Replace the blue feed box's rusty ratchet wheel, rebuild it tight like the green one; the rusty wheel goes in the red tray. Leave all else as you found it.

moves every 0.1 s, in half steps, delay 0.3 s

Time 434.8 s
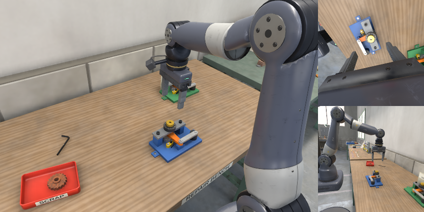C536 R515610412500600500444500583081e552523340

hold
hold
hold
hold
hold
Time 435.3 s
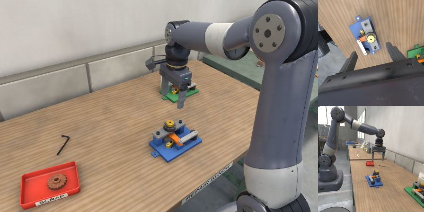C536 R515610412500600500444500583081e552523341

hold
hold
hold
hold
hold
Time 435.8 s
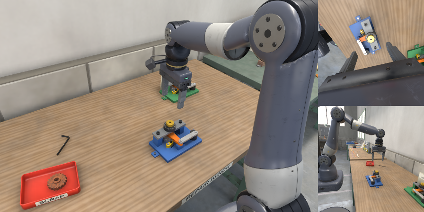C536 R515610412500600500444500583081e552523341

done
